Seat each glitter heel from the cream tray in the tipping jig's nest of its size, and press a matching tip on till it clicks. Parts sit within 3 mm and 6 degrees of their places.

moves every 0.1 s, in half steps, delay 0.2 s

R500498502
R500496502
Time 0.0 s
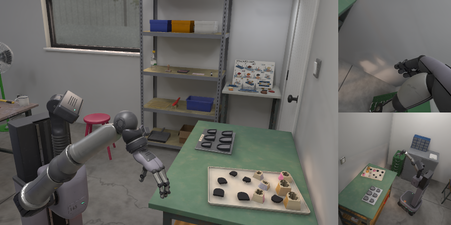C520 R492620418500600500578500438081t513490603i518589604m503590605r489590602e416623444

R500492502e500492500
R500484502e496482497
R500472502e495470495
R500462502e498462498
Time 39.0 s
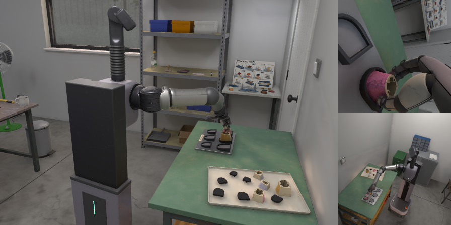C520 R595664634537592488532500595035t512513605i520561605m506561606r491536547e550590554

R496494498t500498500i500503500m499503500e501504490
R496484496t500497500i500504500m500504500
R499472494500502500500t500493500i500508500m500509500r500499502
R502452482500508502500t501495500i500508500m500509500r500499504
R507434466502516504500r500499505
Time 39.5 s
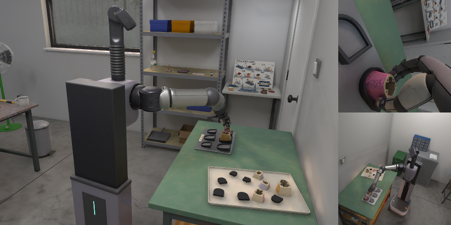C520 R595663634537592488532500595042t512510605i520565605m505564606r491535547e551590553

R516432435501528506500r500499505
R524442406501540508500r500500504
R533462376501552510500r500500503
R539480357503562512500t500501500r500500502
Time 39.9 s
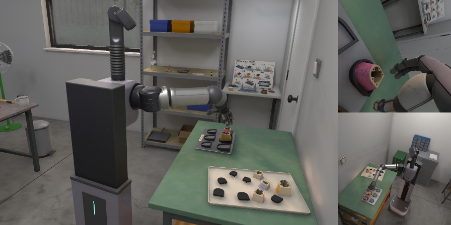C520 R597654627534593485541500591054t513506605i520572605m505572606r491534553e552586547

R540492345505568514500
R538496339505570514500
R534498336507570515500
R530498336507570513500
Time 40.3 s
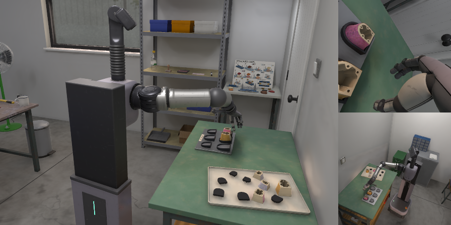C520 R603650604520595477569502572053t513506605i520572605m505572606r491534555e553585531

R527498334509568511500
R523498331509568511500
R519498331511570509500
R515498331511570509500
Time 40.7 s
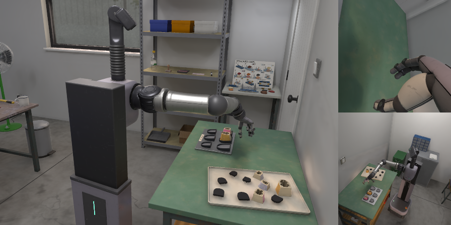C520 R608650577504597477591506540053t513506605i520572605m505572606r491534555e551588514

R509498328513570507500
R503500326513570507500e443532413
R499498325514570505500
R497500323514570503500
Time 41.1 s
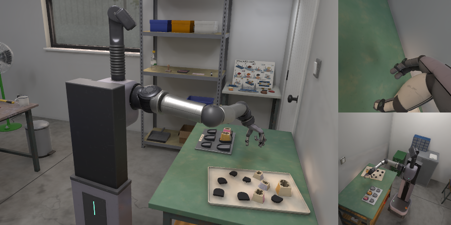C520 R610650549491599486600509502053t513506605i520572605m505572606r491534555e544594498

R495504325514568501500
R491516329514566499500
R489536344512560499500
R489552369510552499500
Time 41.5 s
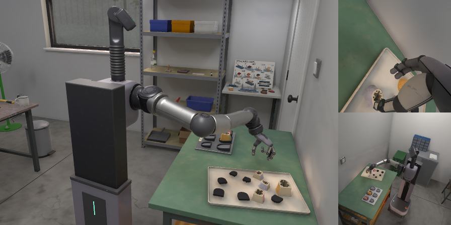C520 R610651521486599499593513465053t513506605i520572605m505572606r491534555e534599485

R490556403506538499500
R494546435504526498500
R495526465
hold
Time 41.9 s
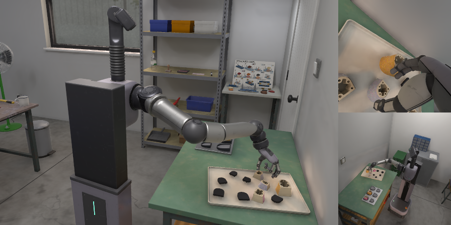C520 R608659500488599509580515441053t513506605i520572605m505572606r491534555e526602478

R498502498500502500500
hold
hold
hold
hold
